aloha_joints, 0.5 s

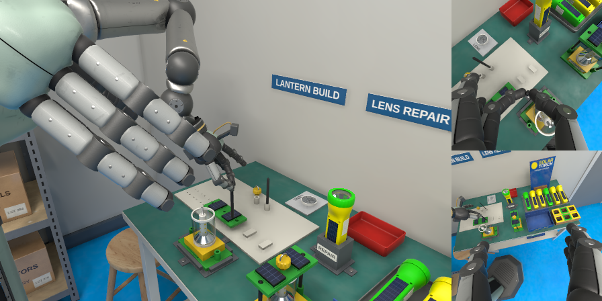R joints 114 78 -77 141 -70 11 -142, 457 -205 484, 53 43 -73, 60 -80 -3, 126, tips 0 -75 145, 23 74 147, 0 74 147, -23 74 147. L joints 96 55 -119 134 -61 -45 -112, 469 246 182, 51 3 -86, -4 -100 -6, 3, tips 0 12 144, 23 -84 143, 0 -8 146, -23 -79 144. Torso joints 840. Base. Camera 569 -464 587, -14 90 -41, 99 14 -2
[1.668, 0.968, -2.084, 2.339, -1.073, -0.780, -1.962, 0.02, 0.000, 0.012, 0.144, 0.023, -0.084, 0.143, 0.000, -0.008, 0.146, -0.023, -0.079, 0.144, 1.991, 1.357, -1.338, 2.469, -1.221, 0.191, -2.484, 1.00, 0.000, -0.075, 0.145, 0.023, 0.074, 0.147, 0.000, 0.074, 0.147, -0.023, 0.074, 0.147, 0.840, 0.000, 0.000, 0.000]

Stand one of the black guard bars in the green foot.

[1.575, 0.744, -2.068, 2.352, -1.066, -0.864, -1.941, 0.00, 0.000, 0.004, 0.141, 0.023, -0.082, 0.143, 0.000, 0.005, 0.140, -0.023, -0.079, 0.145, 1.998, 1.353, -1.333, 2.467, -1.227, 0.199, -2.479, 1.00, 0.000, -0.075, 0.145, 0.023, 0.074, 0.147, 0.000, 0.074, 0.147, -0.023, 0.074, 0.147, 0.837, 0.000, 0.000, 0.000]
